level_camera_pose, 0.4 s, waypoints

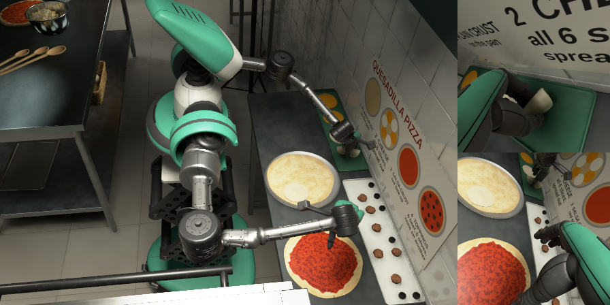R 294 986 628, 2 100 2, 43 -2 90, 96, tips 15 -12 123, 21 106 124, 4 106 125, -13 107 122, -28 104 102. L 445 1139 1053, 2 100 1, -60 2 -80, 4, tips 15 -38 125, 21 -56 125, 4 -56 125, -10 -40 63, -21 -39 57. Base. Camera 1162, 0 73 68, 100 1 0
R573747407502600502543498590096t500500500i500500500m500500500r500500500l500500500 L611785513502600501440502420004t500500500i500500500m500500500r500500500l500500500 B500500500

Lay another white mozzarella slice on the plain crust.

L601775504502600501440502420003t500499499i500500499m500500499 B500500501
